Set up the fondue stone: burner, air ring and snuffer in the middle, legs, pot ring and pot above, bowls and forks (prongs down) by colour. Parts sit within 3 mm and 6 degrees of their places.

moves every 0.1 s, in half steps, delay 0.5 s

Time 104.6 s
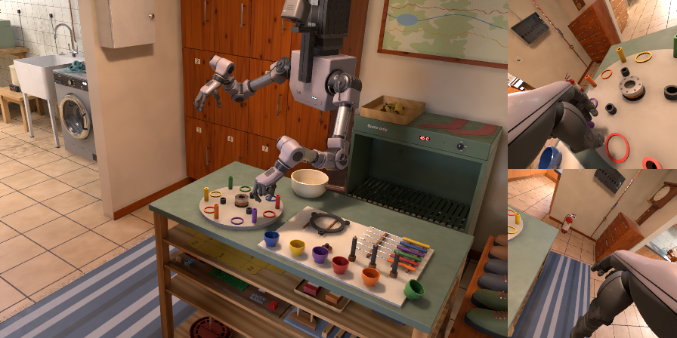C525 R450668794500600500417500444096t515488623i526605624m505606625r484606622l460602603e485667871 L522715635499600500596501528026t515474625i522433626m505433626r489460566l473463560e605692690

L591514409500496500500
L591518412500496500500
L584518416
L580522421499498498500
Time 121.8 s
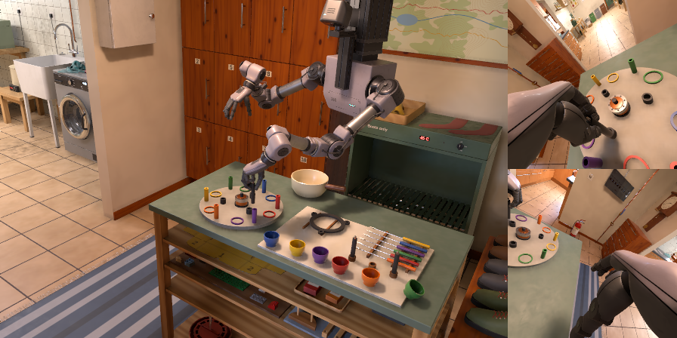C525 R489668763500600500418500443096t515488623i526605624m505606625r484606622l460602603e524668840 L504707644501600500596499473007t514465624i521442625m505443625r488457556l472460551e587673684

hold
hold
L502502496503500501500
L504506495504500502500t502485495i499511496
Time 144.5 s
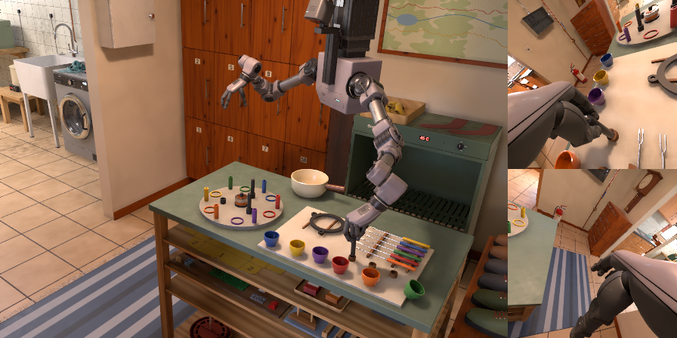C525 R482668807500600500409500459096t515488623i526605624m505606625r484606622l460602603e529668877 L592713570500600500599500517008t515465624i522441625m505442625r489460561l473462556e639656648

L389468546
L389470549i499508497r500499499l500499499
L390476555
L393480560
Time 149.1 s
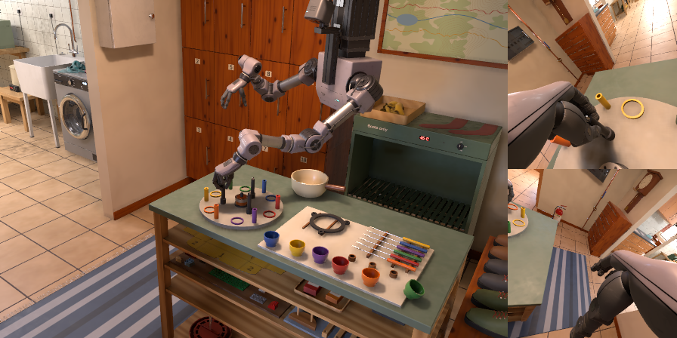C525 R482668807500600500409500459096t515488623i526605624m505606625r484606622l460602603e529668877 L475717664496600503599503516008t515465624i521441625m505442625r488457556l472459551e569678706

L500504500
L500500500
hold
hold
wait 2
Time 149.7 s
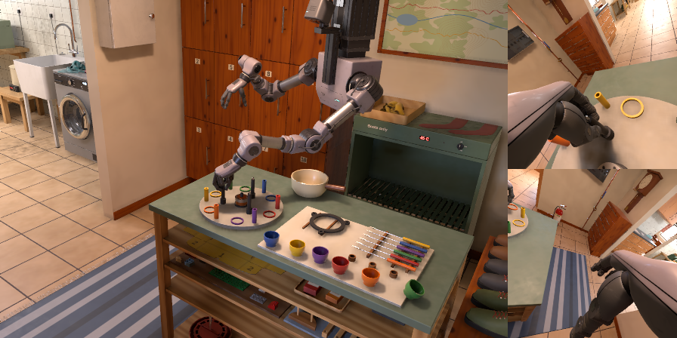C525 R482668807500600500409500459096t515488623i526605624m505606625r484606622l460602603e529668877 L475718664496600503599503516008t515465624i521441625m505442624r488457556l472459551e569678706

hold
L500500500500498500500t501487496m500505498
Lt500494498i500503499m500502499
Lt500501500i500499500m500499500
hold
Li500499500
Lt500501500i500499500m500499500
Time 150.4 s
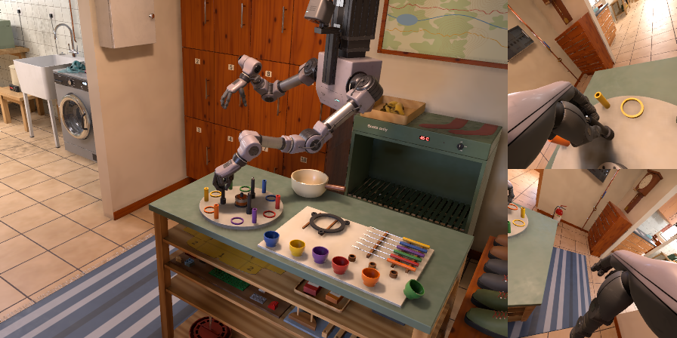C525 R482668807500600500409500459096t515488623i526605624m505606625r484606622l460602603e529668877 L475717664496600503599503517008t515465624i521441625m505442624r488457556l472459551e569678706

Lt500502500i500498500m500498500
Lt500506500i501495500m500494500r500501501l500501501
Lt500506500i501494500m500493500r500501505l500501504
Lm500495500r500503506l500501504
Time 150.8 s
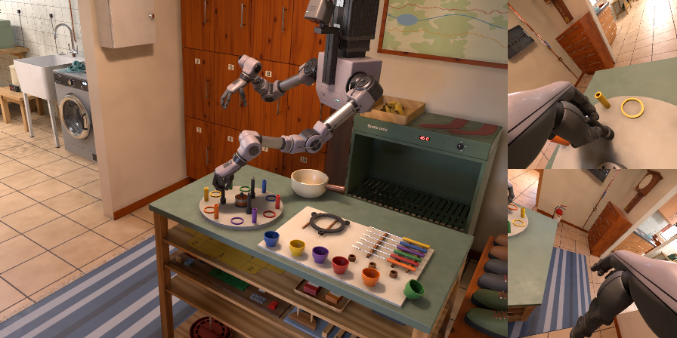C525 R482668807500600500409500459096t515488623i526605624m505606625r484606622l460602603e529668877 L475717664496600503598503517011t515466624i522440625m505441625r488457556l472459551e569678706

Lr500502507l500501505
Lr500501505l500501504
L500486500500502500500l500501504
L500468500r500500502l500501503
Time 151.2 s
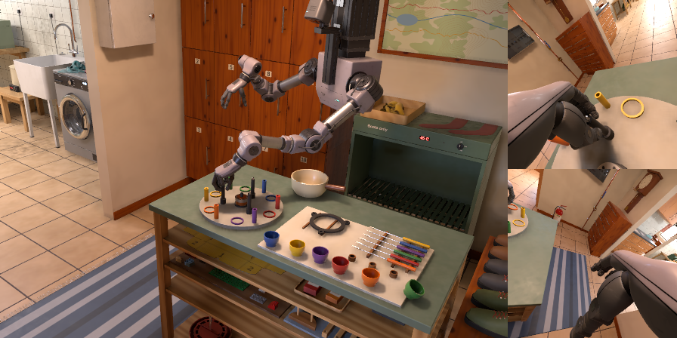C525 R482668807500600500409500459096t515488623i526605624m505606625r484606622l460602603e529668877 L475717664496600503598503517021t514471624i522435625m505435625r488458558l472460552e569678706

L500452500
L501444502t501501500i500499500m500499500
L500438500
L499438498
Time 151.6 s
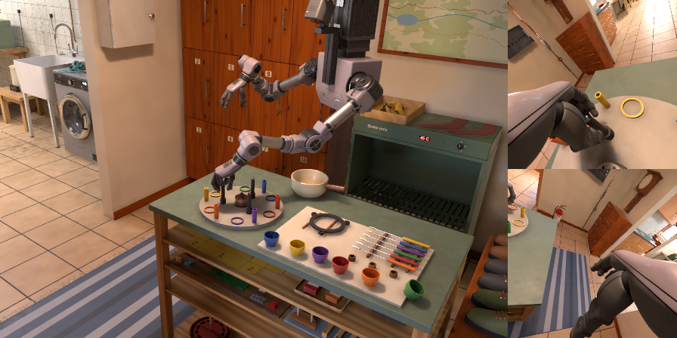C525 R482668807500600500409500459096t515488623i526605624m505606625r484606622l460602603e529668877 L475717664496600503599503516025t514473624i522433625m505433625r489460565l473462558e569678706

L500446500
L500462500
L500478500
hold
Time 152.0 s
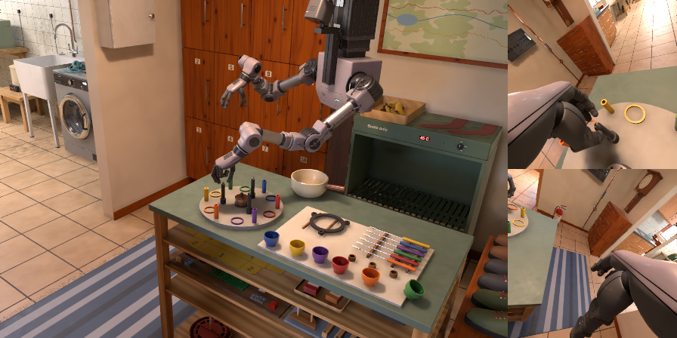C525 R482668807500600500409500459096t515488623i526605624m505606625r484606622l460602603e529668877 L475705664496600503599503516026t515474624i522432625m505432625r489460566l473462560e568676706

hold
L500500500
hold
B500500504
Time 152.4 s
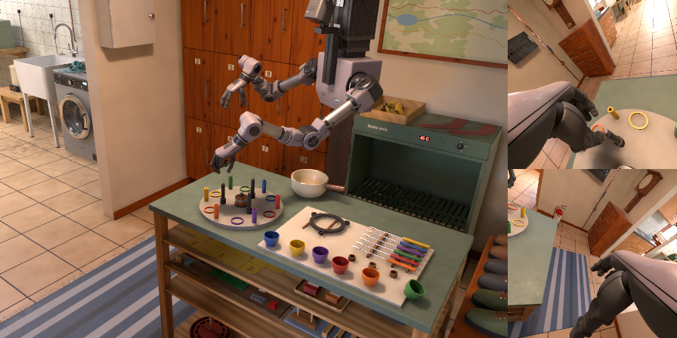C525 R482668807500600500409500459096t515488623i526605624m505606625r484606622l460602603e529668877 L475696664496600503599503516027t515474624i522432625m505432625r489460566l473462560e566673705

B500501513
B501502523
B501503533
B501504543
B502505553
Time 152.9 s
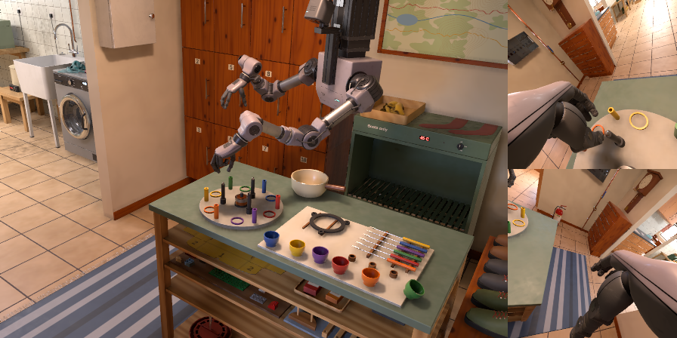C525 R482668806500600500409500458096t515488623i526605624m505606625r484606622l460602603e529668876 L476696664496600503599503516027t515474624i522432625m505432625r489460566l473462560e566673705

B502505561
B502506567
B502506572
B502507576
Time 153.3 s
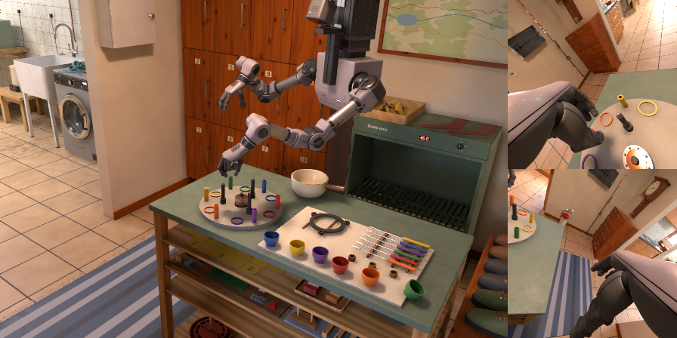C525 R480668792500600500413500450096t515488623i526605624m505606625r484606622l460602603e521668866 L488696649496600503597503526027t515474624i522432625m505432625r489460566l473462560e574673699

B502507577
B502507578
B502507579
B502506575
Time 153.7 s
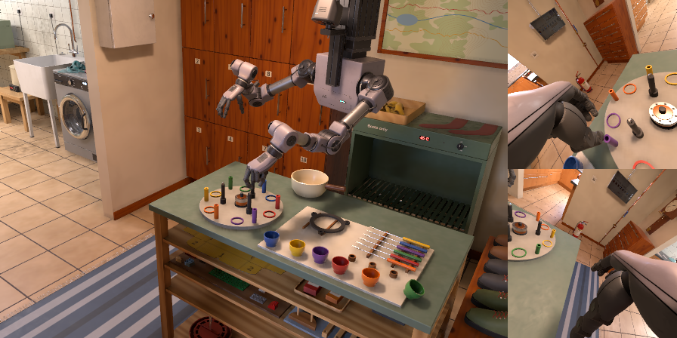C525 R481668761500600500425500434096t515488623i526605624m505606625r484606622l460602603e506668842 L518696623495600502589503545027t515474624i522432625m505432625r489460566l473462560e592673689

B502506571
B502506569
B502506561
B502505556
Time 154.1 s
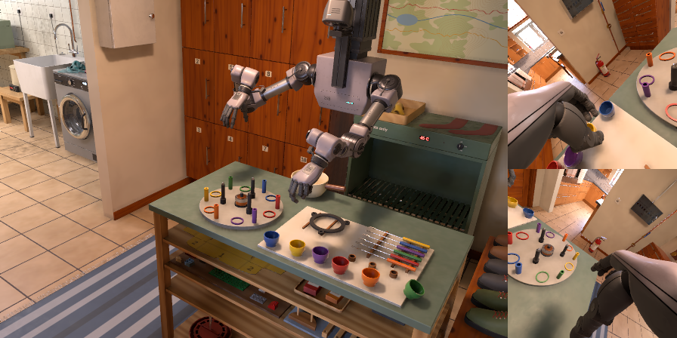C525 R491668726500600500443500418096t515488623i526605624m505606625r484606622l460602603e496668811 L559696600495600501576503565027t515474624i522432625m505432625r489460566l473462560e616673682

B501504547
B501503538
B501502527
B501501517
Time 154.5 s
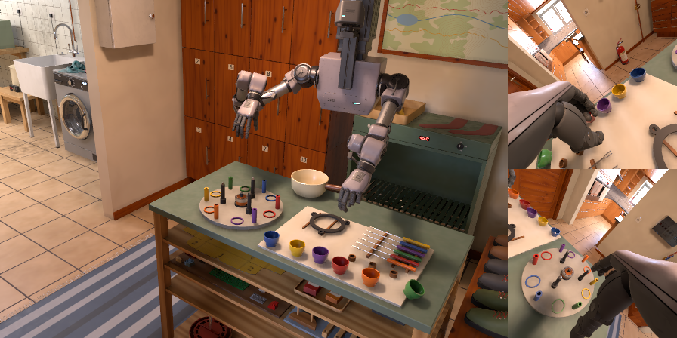C525 R506668698500600500461500408096t515488623i526605624m505606625r484606622l460602603e493668782 L598696589495600500561503579027t515474624i522432625m505432625r489460566l473462560e637673681

B500501507
hold
hold
hold
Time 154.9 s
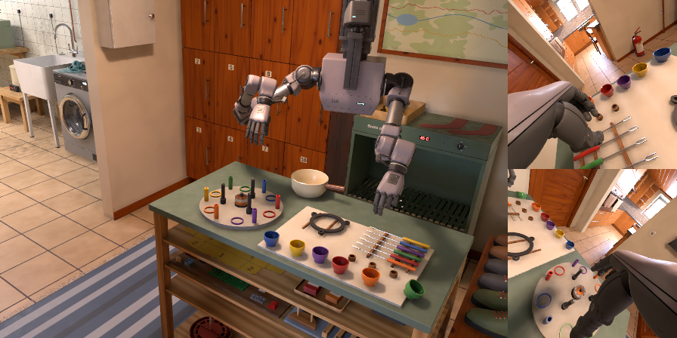C525 R517668684500600500473500404096t515488623i526605624m505606625r484606622l460602603e495668766 L622696587495600499551503586027t515474624i522432625m505432625r489460566l473462560e649673683

hold
hold
hold
Rr501492501l500499501
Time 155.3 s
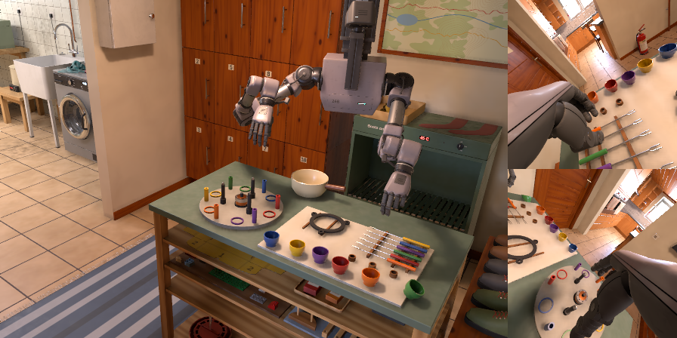C525 R518668683500600500474500403096t515488623i526605624m505606625r484606622l460602603e495668764 L624696587495600499550503586027t515474624i522432625m505432625r489460566l473462560e651673683

Rr503462496l504480506
Rr505438470l511449497
Rr504448450l512440470
Rr501475455l507461452
Rr500496475l502487464
hold
Rr500501496l500500496
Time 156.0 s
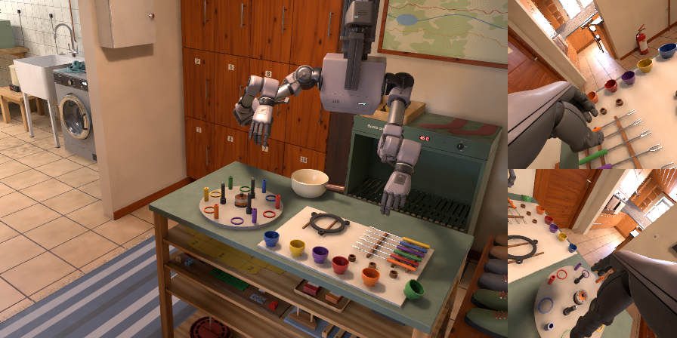C525 R518668683500600500474500403096t515488623i526605624m505606625r488564615l466576609e495668764 L624696587495600499550503586027t515474624i522432625m505432625r489460566l473462560e650673683

Rl500501497
R502500499499502498500
R504502495498502497500
R506504494496504493500
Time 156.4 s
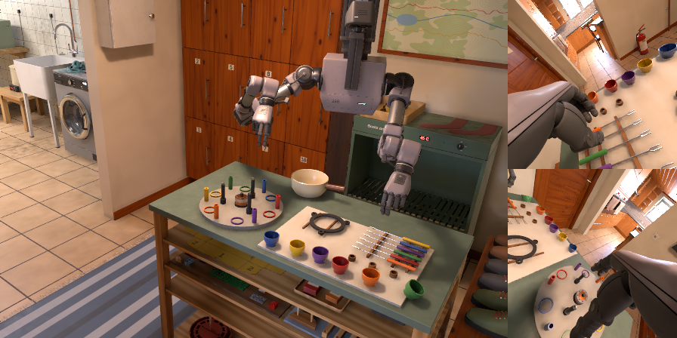C525 R518668683500600500474500403096t515488623i526605624m505606625r489540568l473536563e495668764 L624696587495600499550503586027t515474624i522432625m505432625r489460566l473462560e650673683

R509506492493508490500
R511508488492510488500
R513510484490512485500
R515510483490514480500
R518510484489514479500
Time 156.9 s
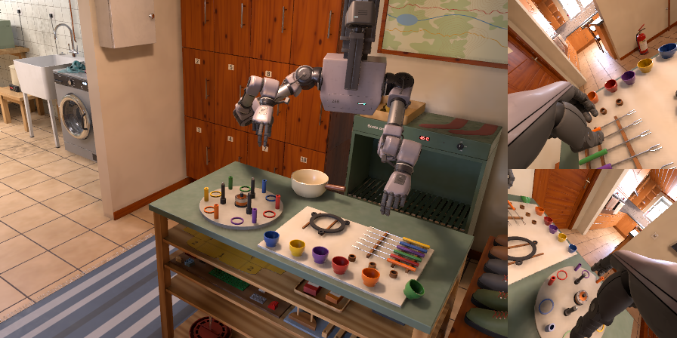C525 R519669682502600499473499404096t515488623i526605624m505606625r489540567l473537560e495668764 L624696587495600499550503586027t515474624i522432625m505432625r489460566l473462560e650673683

R521510481486516475500
R522510479486520471500
R524510477486522468500
R524508477484522465500
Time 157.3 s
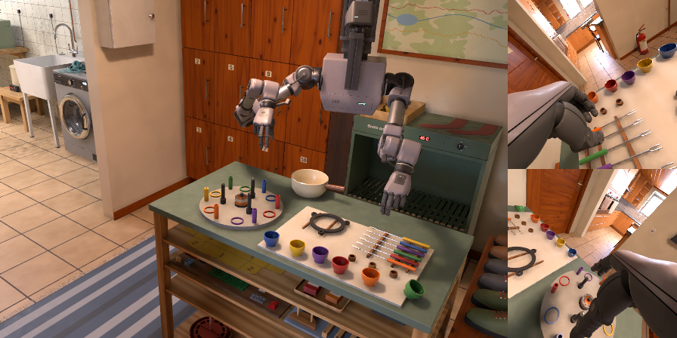C525 R522670679512599492464497407096t515488623i526605624m505606625r489540566l473537560e496670766 L624696587495600499550503586027t515474624i522432625m505432625r489460566l473462560e650673683

R526508478482524462500
R526508478482526457500
R528506477483526452500
R526504481483526449500
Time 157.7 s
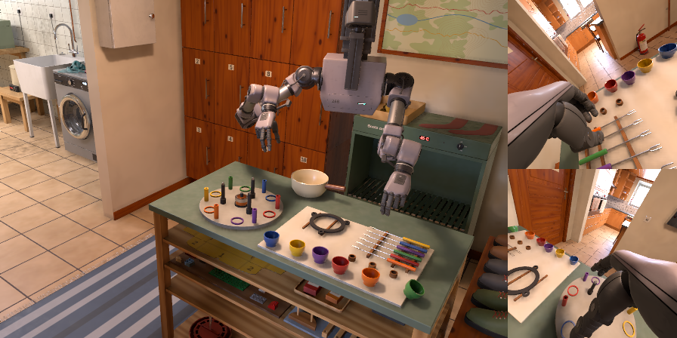C525 R527672674529594480451496413096t515488623i526605624m505606625r489540566l473537560e498673768 L624696587495600499550503586027t515474624i522432625m505432625r489460566l473462560e650673683

R524502482483528444500
R523502485483528442500
R521500489485528436500
R516498492484528432500
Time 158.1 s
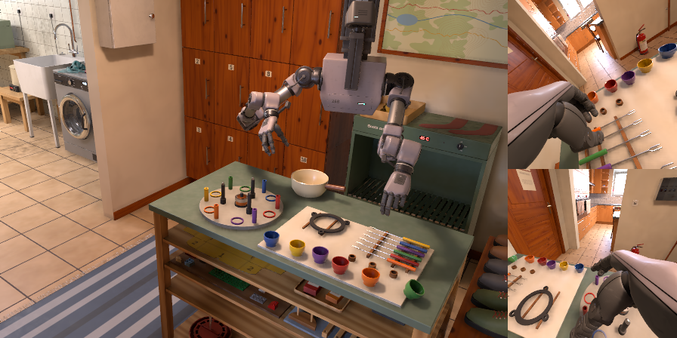C525 R534673668550577462436503423096t515488623i526605624m505606625r489540566l473537560e500677772 L624696587495600499550503586027t515474624i522432625m505432625r489460566l473462560e650673683

R514496496486526431500
R510496501485526426500
R506498506486526421500
R500498512485522419500
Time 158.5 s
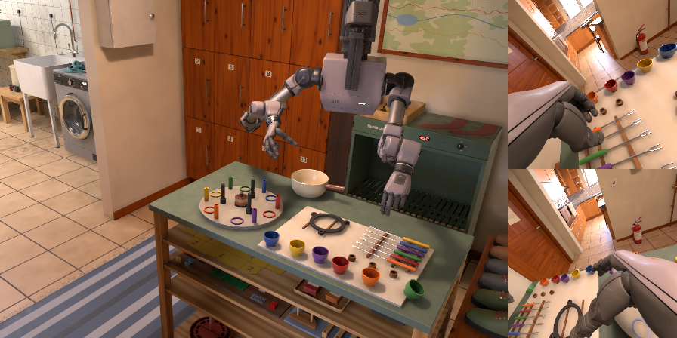C525 R540673664567545441427525436096t515488623i526605624m505606625r489540566l473537560e504682778 L624696587495600499550503586027t515474624i522432625m505432625r489460566l473462560e650673683

R497498514486520416500
R493500519486520413500
R489496527485518407500
R485468529479510394500
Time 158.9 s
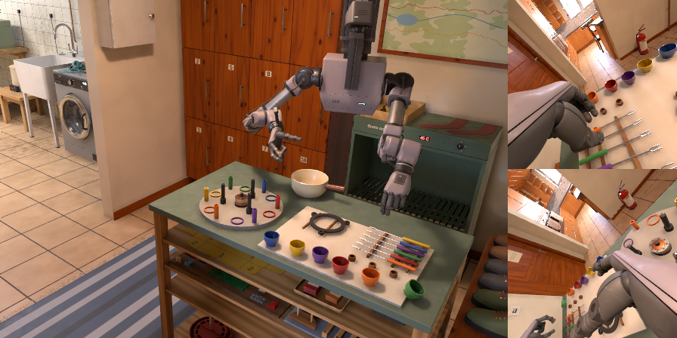C525 R543670663566500425438557446096t515488623i526605624m505606625r489540566l473537560e508685786 L624696587495600499550503586027t515474624i522432625m505432625r489460566l473462560e650673683

R478422521469502387500
R467394512465498396500
R453388509464496401500
R437398510467496405500
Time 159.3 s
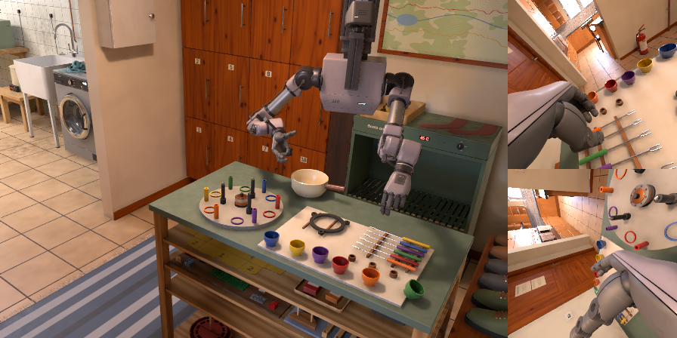C525 R541668666539457419475580446096t515488623i526605624m505606625r489540566l473537560e513688795 L624696587495600499550503586027t515474624i522432625m505432625r489460566l473462560e651673683

R426414510469496405500
R418432510471496404500
R413454509473496403500
R411476506475496404500
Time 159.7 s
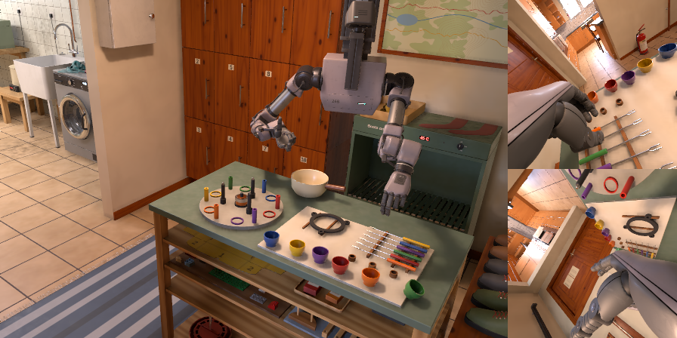C525 R532650670489428431536561430096t515488623i526605624m505606625r489540566l473537560e517691795 L624696587495600499550503586027t515474624i522432625m505432625r489460566l473462560e651673683

R412496500478494404500
R421518492482494407500
R431534485485494404500
R448548479489492407500
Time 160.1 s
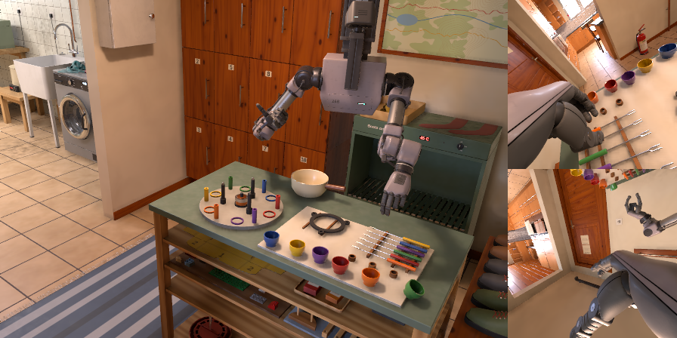C525 R514634673441441445565507424096t515488623i526605624m505606625r489540566l473537560e521695789 L624696587495600499550503586027t515474624i522432625m505432625r489460566l473462560e651673683

R464558474493488412500
R481566467495486412500
R500568464499486415500
R517566460505484423500
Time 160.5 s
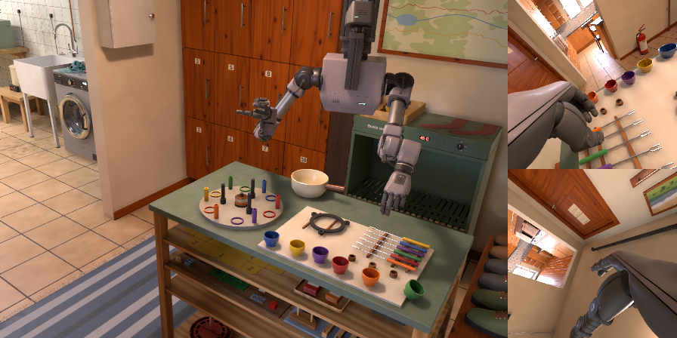C525 R494637672416487447552452430096t515488623i526605624m505606625r489540566l473537560e523697782 L624696587495600499550503586027t515474624i522432625m505432625r489460566l473462560e650673683

R525554458516484444500
R528536455529482474500
R532516458534478501500
R537506462533472514500
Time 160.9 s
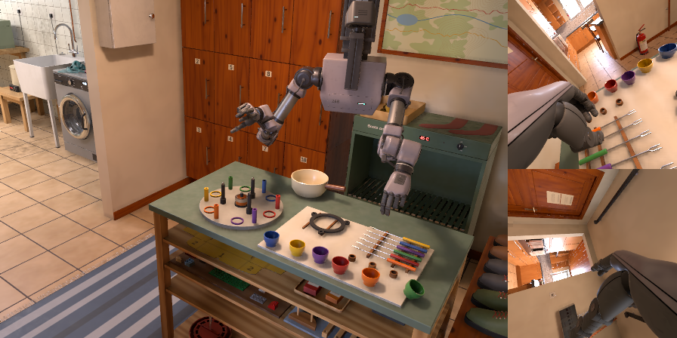C525 R488653666431539439514425435096t515488623i526605624m505606625r489540566l473537560e526699775 L624696587495600499550503586027t515474624i522432625m505432625r489460566l473462560e650673683

R544498464532468520500
R549492466526464521500
R556486466523458524500
R559494466523454521500
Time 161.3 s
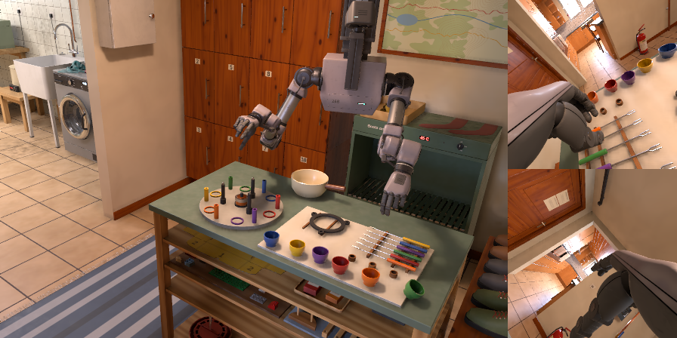C525 R494664657456567441499434425096t515488623i526605624m505606625r489540566l473537560e530699762 L624696587495600499550503586027t515474624i522432625m505432625r489460566l473462560e650673683

R563518457527454509500
R559548455533462493500
R555560459534470483500
R551556469530474480500
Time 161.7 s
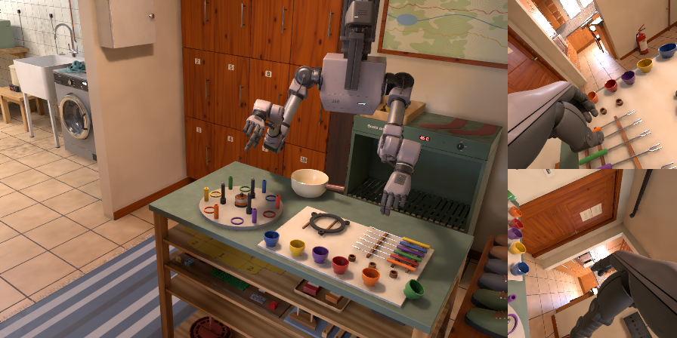C525 R505664649459573445528453416096t515488623i526605624m505606625r489540566l473537560e534696747 L624696587495600499550503586027t515474624i522432625m505432625r489460566l473462560e650673683

R553548475528476481500
R553540479525478484500
R552532485522478486500
R548526490520478487500
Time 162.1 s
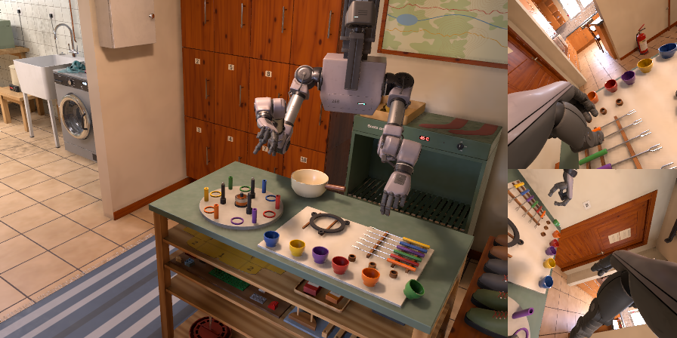C525 R519671640474584452556472422096t515488623i526605624m505606625r489540566l473537560e539691733 L624696587495600499550503586027t515474624i522432625m505432625r489460566l473462560e650673683

R545520492517480489500
R540514495513482491500
R535512499512484492500
R529508498510486493500
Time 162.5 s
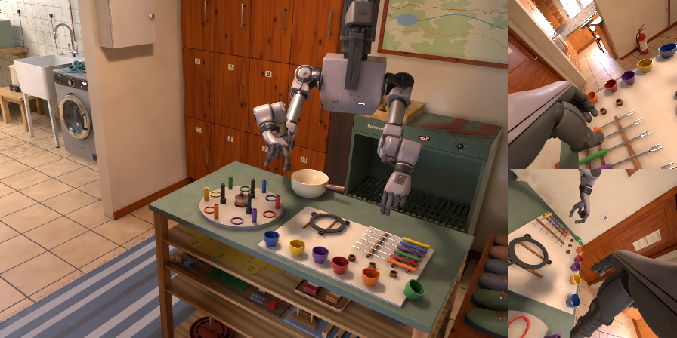C525 R531681636493594467566480428096t515488623i526605624m505606625r489540566l473537560e543687725 L624696587495600499550503586027t515474624i522432625m505432625r489460566l473462560e650673683

R522506497508490495500
R514502500505494497500
R507502500503496498500
R504502499
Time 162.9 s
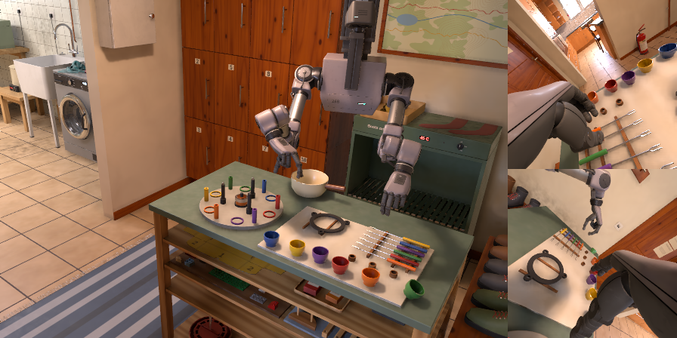C525 R541685635504598479575483436096t515488623i526605624m505606625r489540566l473537560e547684720 L624696587495600499550503586027t515474624i522432625m505432625r489460566l473462560e650673683

hold
hold
R509518499500496500500t500501500i500499500m500499500 L494506509500510500500
R521536496503490501500t500504501i500496501m500495500 L484514520498520501500
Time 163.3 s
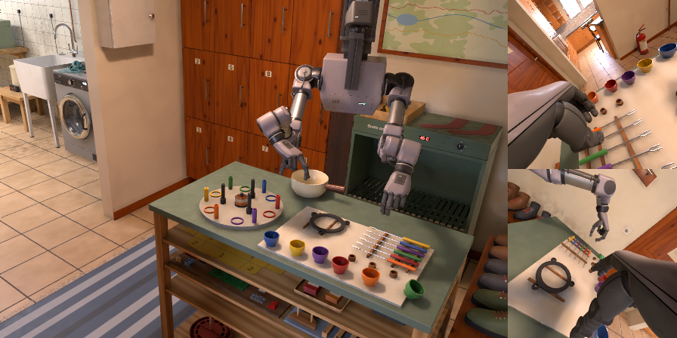C525 R545686635508598484579484441096t515488623i526605624m505606625r489540566l473537560e548682718 L624696587495600499550503586027t515474624i522432625m505432625r489460566l473462560e650673683

R534558494506482501500t500507501i499493501m500492500 L476524532498532501500
R542572492505478504500t500509501i499491501m500490500 L469528540498542501500
R551586491507474503500t500510500i499490500m500490500 L466532546498550501500
R554590491507474503500t500511500i499490500m500490500 L465536549499552503500
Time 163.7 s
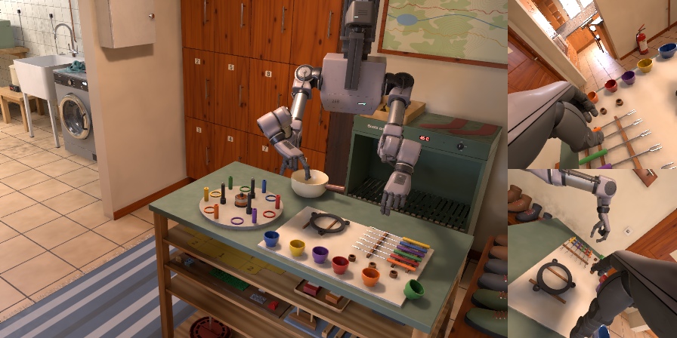C525 R546687635509598485579484441096t515488623i526605624m505606625r489540566l473537560e549682718 L624696587495600499551503586027t515474624i522432625m505432625r489460566l473462560e651673683

R553590489507474503500t500511500i499490500m500489500 L461536550498554504500
R547582491505476504500t500511500i499490500m500489500 L462536548498552504500
R534568494504482502500t500511500i499490500m500489500 L461536550499554503500
R519548497501492502500t500511500i499490500m500489500 L462536551498554501500
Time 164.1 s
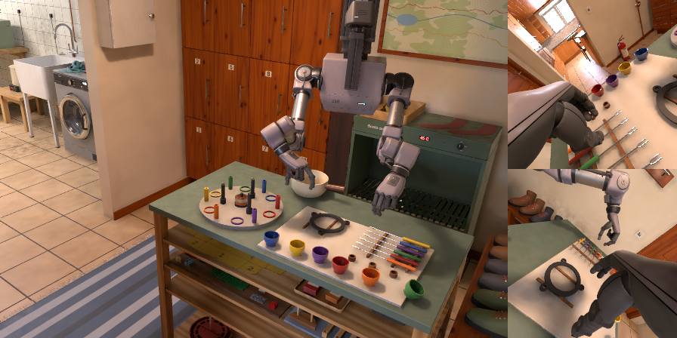C525 R554701633509599490587487452084t515497624i525596626m505597625r489540566l473537560e556683716 L618701594495600499572504569027t515474624i522432625m505432625r489460566l473462560e651677686

R506528498500498500500t500510500i499489500m500489500 L461536550498552501500
R502514499t500510500i499494500m500495500 L462538551499554503500
Rt500502500i499494500m500495500 L462534548499552503500
Rt500503500m500496500 L466532543498546501500
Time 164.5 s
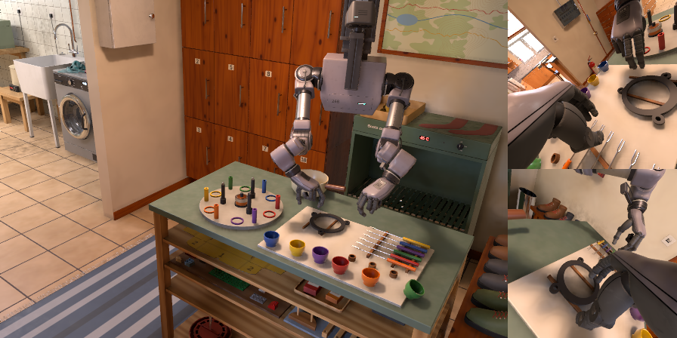C525 R565720632509600497595491469057t515510624i524582626m505583625r489540566l473537560e562679713 L610709605493600500593507535027t515474624i522432625m505432625r489460566l473462560e650679688

Ri500497499m500498499 L474534534498536501500
Rt501512497i499493498m500495498r500500498l500500498 L484534523498524501500
Rt500501500i500499500m500499500r500500499l500500499 L494524509
Rt500503499i500499500m500499500 L498512501500502500500
